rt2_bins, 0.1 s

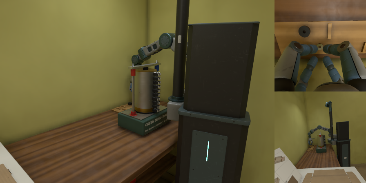R 345 564 77, -1 -1 -100, -47 88 -1, 25, tips 0 -22 157, 22 0 157, 0 22 158, -22 0 157. Base. Camera -922 -41 478, 87 42 -26, 43 -90 0

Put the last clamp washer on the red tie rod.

0 129 128 126 128 128 128 216 128 128 128 128 128 128 128 128 128 128 128 128 128 128 128
